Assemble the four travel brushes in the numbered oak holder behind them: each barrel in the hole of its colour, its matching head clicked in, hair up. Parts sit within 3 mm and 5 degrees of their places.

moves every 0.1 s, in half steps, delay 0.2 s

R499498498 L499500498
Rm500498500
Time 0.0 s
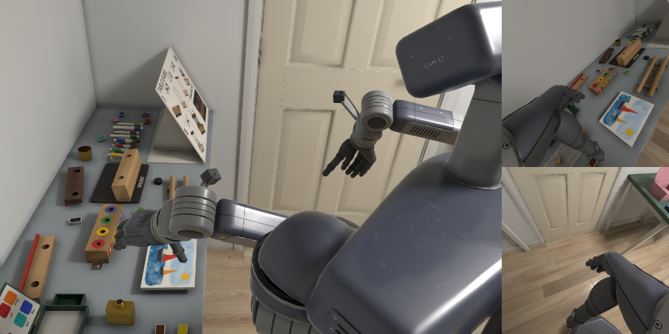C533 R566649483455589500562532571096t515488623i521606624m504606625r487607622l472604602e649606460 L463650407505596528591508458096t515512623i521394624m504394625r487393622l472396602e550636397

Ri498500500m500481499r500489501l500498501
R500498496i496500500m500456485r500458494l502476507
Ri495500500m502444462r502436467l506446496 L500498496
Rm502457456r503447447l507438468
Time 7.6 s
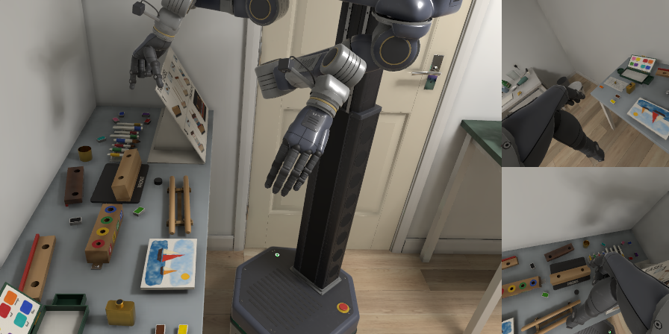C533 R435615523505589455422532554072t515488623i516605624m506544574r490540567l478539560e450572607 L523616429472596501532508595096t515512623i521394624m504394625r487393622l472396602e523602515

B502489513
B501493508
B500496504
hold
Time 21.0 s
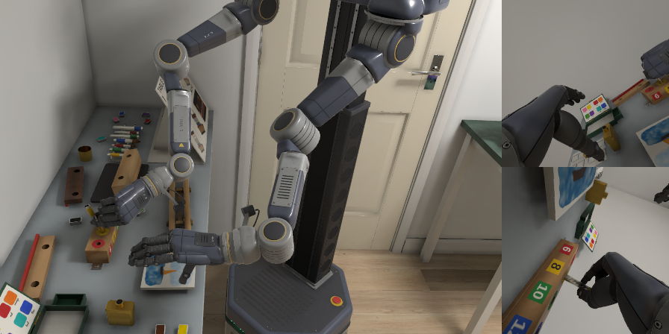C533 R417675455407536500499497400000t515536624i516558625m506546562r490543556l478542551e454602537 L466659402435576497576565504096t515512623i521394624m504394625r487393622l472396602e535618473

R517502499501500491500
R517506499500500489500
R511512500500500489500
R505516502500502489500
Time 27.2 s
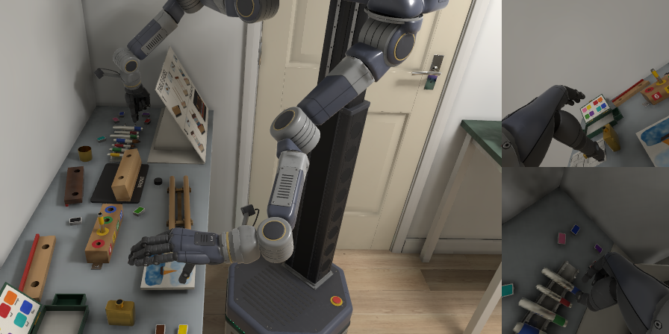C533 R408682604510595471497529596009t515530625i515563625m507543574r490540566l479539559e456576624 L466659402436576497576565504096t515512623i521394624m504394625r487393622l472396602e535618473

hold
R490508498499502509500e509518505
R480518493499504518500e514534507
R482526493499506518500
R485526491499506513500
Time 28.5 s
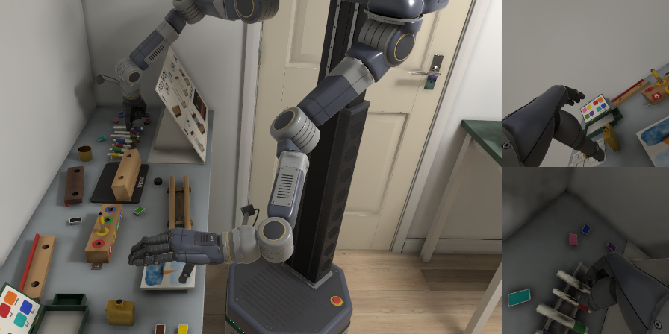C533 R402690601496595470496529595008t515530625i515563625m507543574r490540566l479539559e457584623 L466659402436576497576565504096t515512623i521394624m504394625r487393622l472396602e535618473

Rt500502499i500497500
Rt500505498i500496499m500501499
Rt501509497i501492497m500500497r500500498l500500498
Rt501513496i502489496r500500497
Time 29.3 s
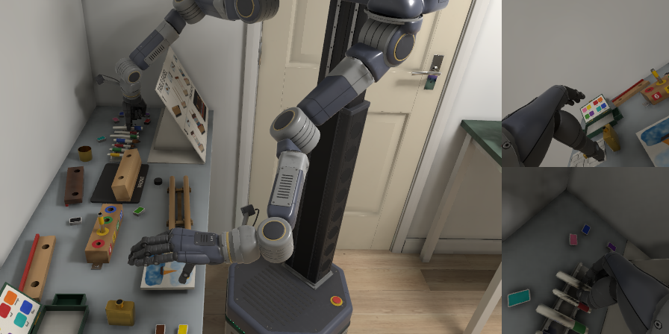C533 R402690601496595470496529595002t515535624i516559625m507543571r490540563l479539557e457584623 L466659402436576497576565504096t515512623i521394624m504394625r487393622l472396602e535618473

R500494500m500500497r500500497l500500498
R485480500
R468460496502494499500m500500497r500501497l500501498
R457440479506480500500e474466479
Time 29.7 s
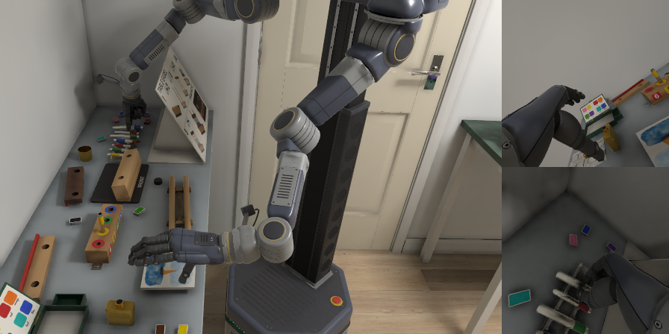C533 R401689601496595470496530595002t515535624i516559625m507544567r490540560l479540554e457584623 L466659402436576497576565504096t515512623i521394624m504394625r487393622l472396602e535618473

R450426458511466500500m500500497r500501498l500501498e465456469
R458426437515456500500e461454460
R472432423517450499500e464456456
R484442420518448501500m500501499r500501499l500501499e469462457
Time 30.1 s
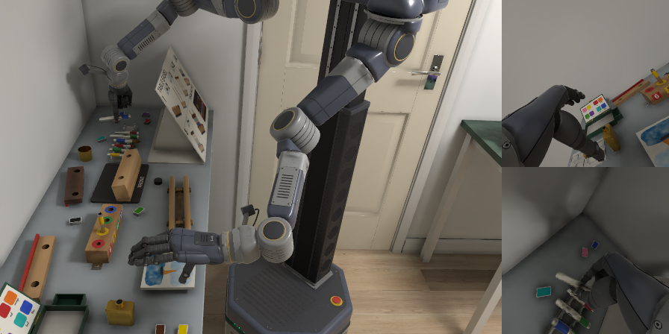C533 R391676595502597476478524595002t515535624i516559625m507544564r490541557l478541552e452578619 L466659402436576497576565504096t515512623i521394624m504394625r487393622l472396602e535618473

R491452421518446501500e470468454
R497460425520446500500e473468451
R501466426520448500500r499501499e475474450
R504470427520448502500e480476452 Le501500497
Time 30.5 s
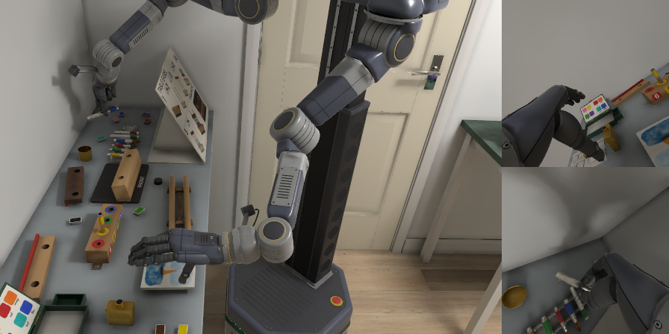C533 R387664578508599492442511581002t515535624i516559625m507545563r490542557l478542551e445568610 L466659402436576497576565504096t515512623i521394624m504394625r487393622l472396602e535618473

R505472430520448502500e483480455
R510474431520450502500e489498468
R510474431521450504500e489500468
R511480433521450504500
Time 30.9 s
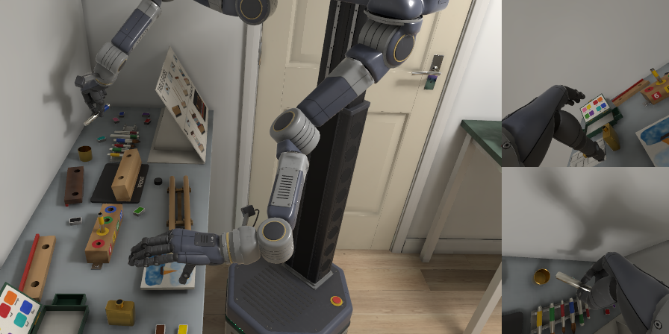C533 R388657561506599514412498548002t515535624i516559625m507545563r489542556l478542551e440563599 L466659402436576497576565504096t515512623i521394624m504394625r487393622l472396602e535619473

R512482434522450506500
R515482433522448506500e491504469
R515482433523448508500e492508471
R518486434521450509500
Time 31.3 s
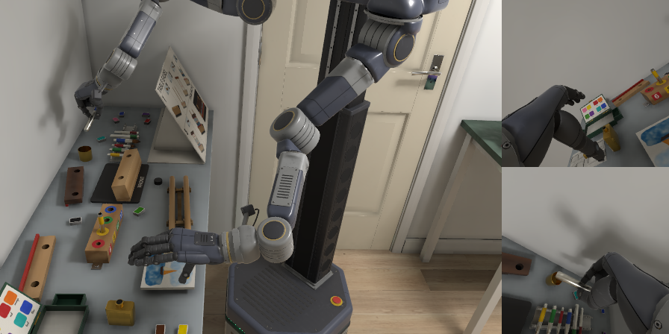C533 R389653548495595529402490515002t515535624i516559625m507545563r489542556l478542551e438561592 L466659402436576497576565504096t515512623i521394624m504394625r487393622l472396602e535618473

R519488436522452510500e493512468
R520488435522452512500
R520490433522450512500
R522492432522450512500e495514463
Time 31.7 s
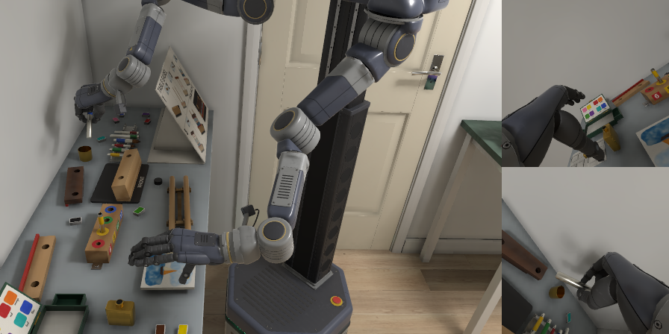C533 R391650534475588540404485475002t515535624i516559625m507545563r489542556l478542551e437562586 L466659402436576497576565504096t515512623i521394624m504394625r487393622l472396602e535618473

R524494433523452514500t502511497r500501500e497522471
R526496433522452517500e497530473
R525496431521452519500e498526468
R526498428521452519500e500530470
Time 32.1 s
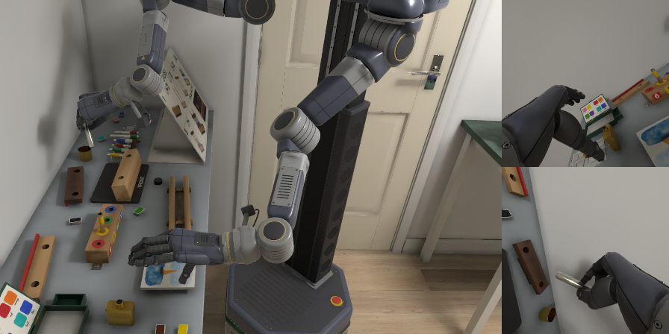C533 R395648519451577541423484438002t515535624i516559625m507545563r490543556l478542551e436565578 L466659402436576497576565504096t515512623i521394624m504394625r487393622l472396602e535618473

R530504427521452519500e501538476
R533510423520454522500e502540469
R536514420519454525500e505544461
R542524415517454525500e510556461
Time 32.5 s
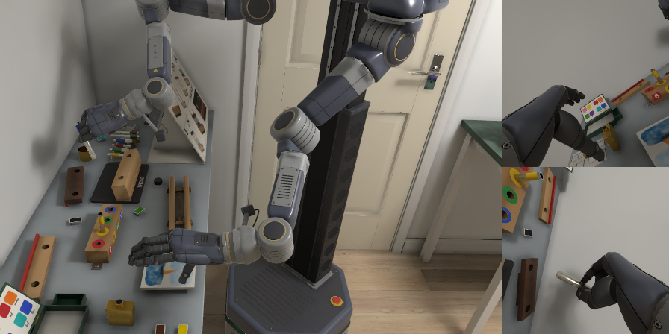C533 R400648502427561530453487413002t516535624i516559625m507545563r490543556l478542551e435571573 L466659402436576497576565504096t515512623i521394624m504394625r487393622l472396602e535618473

R547540415515454526500e516572465
R550556427512460523500e523584471
R549568447510470518500e526578469
R540564470505482511500e526566480
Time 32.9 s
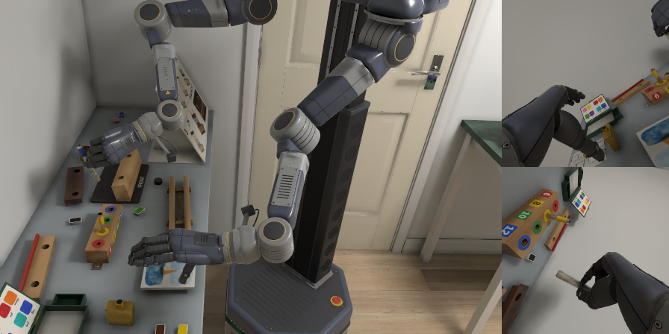C533 R408655482410542509487494401002t516535624i516559625m507545563r490543556l478542551e437584564 L466659402435576497576565504096t515512623i521394624m504394625r487393622l472396602e535618473

R527550491e524556496
R513528501e514534503
hold
R501498502500498500500
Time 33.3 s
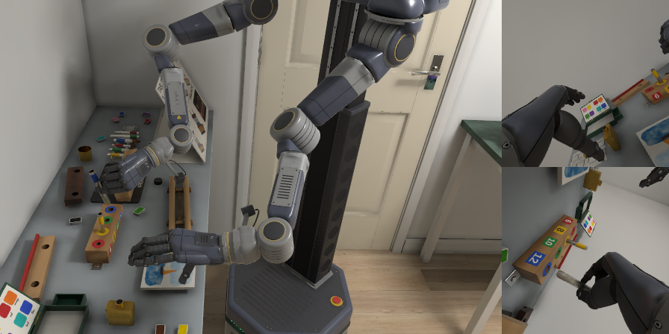C533 R415667476407536501498497400002t516535624i516559625m507545563r490543556l478542551e443599561 L466659402435576497576565504096t515512623i521394624m504394625r487393622l472396602e535618473

hold
hold
hold
hold
hold
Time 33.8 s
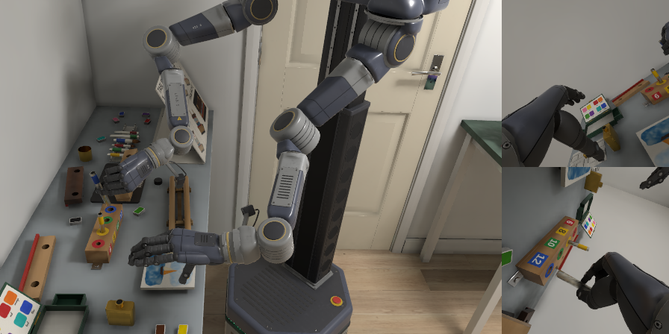C533 R415668476407536500499497400002t516535624i516559625m507545563r490543556l478542551e443600561 L466659402435576497576565504096t515512623i521394624m504394625r487393622l472396602e535618473

R501500502
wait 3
R503508503
R503518503503500501500
R505522502
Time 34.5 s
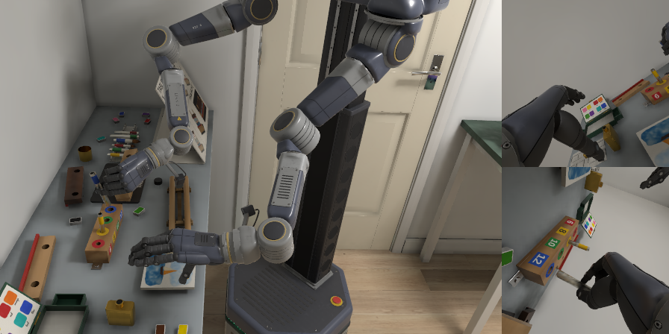C533 R415669476407536500499497400002t516535624i516559625m507545563r490543556l478542551e444600561 L466659402435576497576565504096t515512623i521394624m504394625r487393622l472396602e535618473

R504520500
R504512500
hold
hold
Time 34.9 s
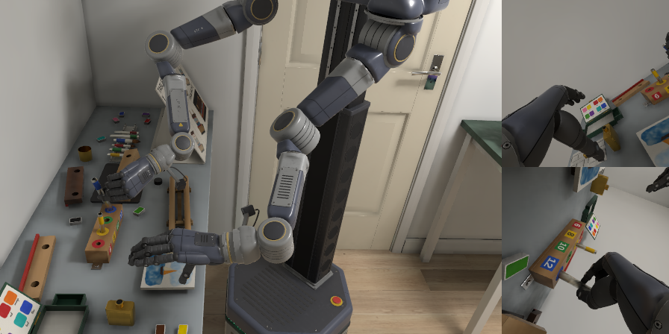C533 R416673476407536500499498400002t516535624i516559625m507545563r490543556l478542551e445603560 L466659402435576497576565504096t515512623i521394624m504394625r487393622l472396602e535618473

R510498502500500496500
R518498501501500491500
R520504500500500489500
R515510500500500489500
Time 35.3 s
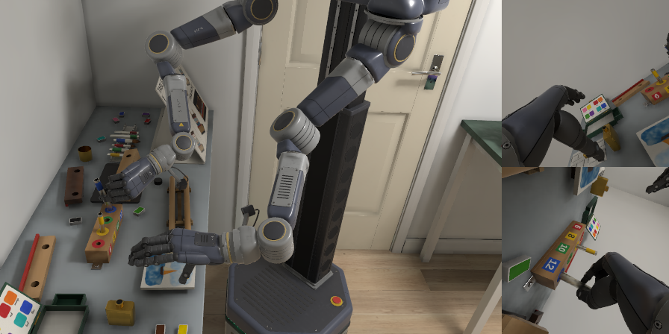C533 R417673476407538500499499400002t516535624i516559625m507545563r490543556l478542551e445603560 L466659402435576497576565504096t515512623i521394624m504394625r487393622l472396602e535618473

R510516502499500487500
R505518502499500487500
R503518501500500489500
R503516501501500491500t501508497i501492497
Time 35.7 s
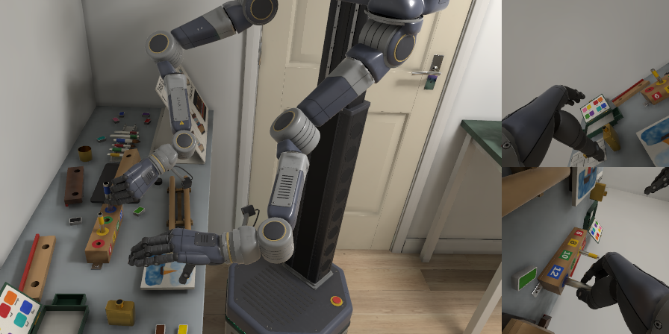C533 R419676476411546500499498400002t516535624i516559625m507545563r490543556l478542551e445603561 L466659402435576497576565504096t515512623i521394624m504394625r487393622l472396602e535618473

R501508502t500503499i500497499
Rt500499500i500501500
Rt500498500i500502500
Rt500497500i500503500
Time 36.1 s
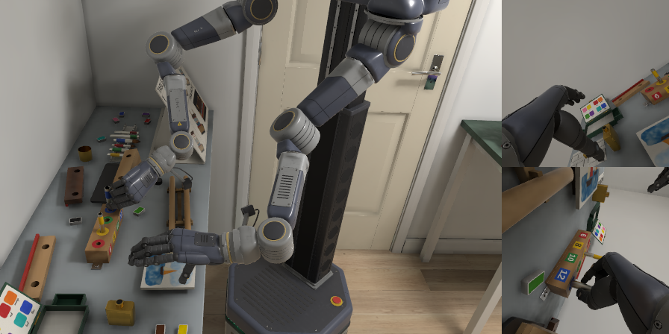C533 R420679476414550500499499400003t516534624i516560625m507545563r490543556l478542551e445604562 L466659402435576497576565504096t515512623i521394624m504394625r487393622l472396602e535618473

Rt500497500i500503500
Rt500497500m500500501
Rm500498504r500500503l500500503
R504496500i499500500m500498507r500498506l501498505
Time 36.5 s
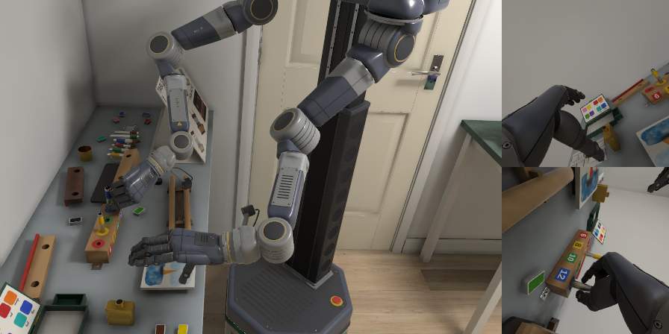C533 R420679476414550500499499400008t515531624i516563625m507545563r490543556l478542551e445604562 L466659402435576497576565504096t515512623i521394624m504394625r487393622l472396602e535618473

R518486501i499500500m500499507r501496505l501497505
R533470501r500498505l501498505e494486496
R544448501r500501503l500500503e490478496
R544430501t500503500i500497500m499501504r500500504l500500503e487474501
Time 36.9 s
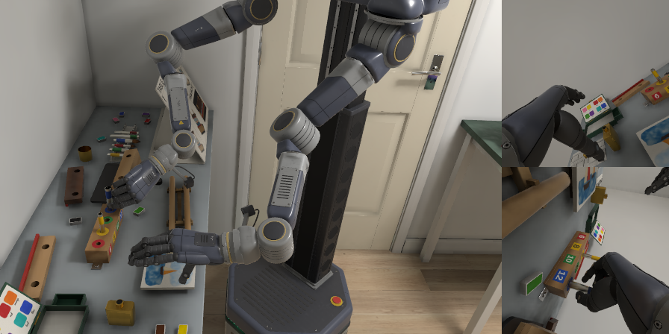C533 R422677476414550500499498400009t515529624i515564625m507543570r490540562l478539556e445604562 L466659402435576497576565504096t515512623i521394624m504394625r487393622l472396602e535618473

R522414501t500504499i501496499m499501503r500500502e482460508
R496404502t499503500i500498500r500499502e477446512
R472404501t500503499i501497499e475438519
R455408502t500500501i500500501e477434523
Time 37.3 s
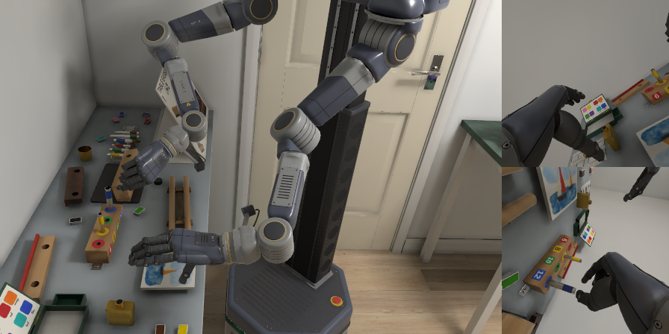C533 R428661476414550500499498400005t515532624i516561625m506544574r490540565l478539559e442597563 L466659402435576497576565504096t515512623i521394624m504394625r487393622l472396602e535618473

R448412500t500503499i500497499e481436523
R450418499t500498500i499502500e486436519
R457430501t500499500i500501500e491444515
R466446501e496462510
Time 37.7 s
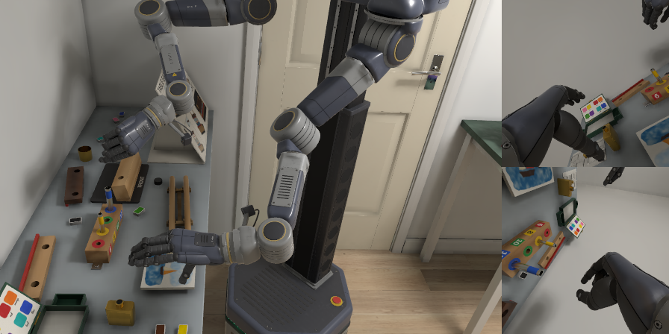C533 R417639476414550500499499400002t515534624i516559625m506544574r490540566l478539559e436579569 L466659402435576497576565504096t515512623i521394624m504394625r487393622l472396602e535618473

R481470501i500501501
hold
hold
hold
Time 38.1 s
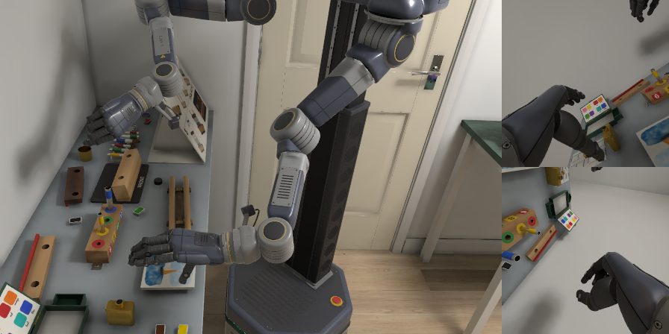C533 R412632476414550500499499400005t515532624i516561626m506544574r490540566l478539559e436574572 L466659402435576497576565504096t515512623i521394624m504394625r487393622l472396602e535618473

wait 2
R500500504500502500500
R491508515498508494500
R476522536496520484500e500500511
R459540563491536473500e499496524
R447554590485552465500e501500532
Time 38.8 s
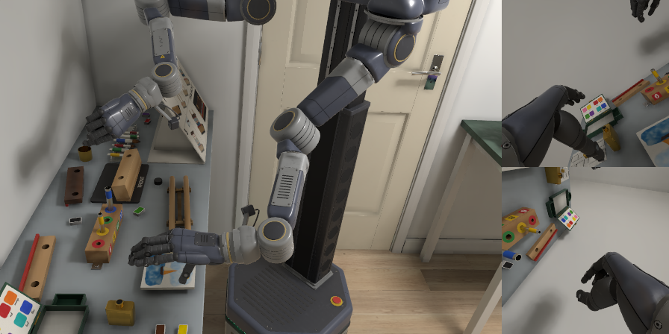C533 R411633478415552502496498400006t515532624i516562626m506544574r490540566l478539559e436574573 L466659402435576497576565504096t515512623i521394624m504394625r487393622l472396602e535618473

R440566616480566458500e503502542
R441570638474580454500e505502554
R449576658470594454500e508504555
R462578672466608456500e511506558
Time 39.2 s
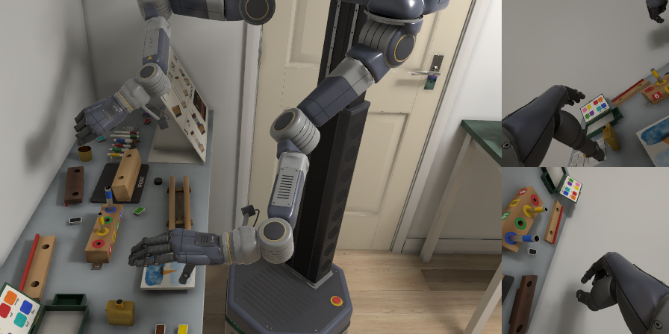C533 R400646498436573524459493409006t515532624i516562626m506544574r490540566l478539559e436574580 L466659402435576497576565504096t515512623i521394624m504394625r487393622l472396602e535618473

R476572679462618462500e516504563
R491566680463624468500e520506563
R506560675465628473500e524508563
R520552665468628481500e525504559
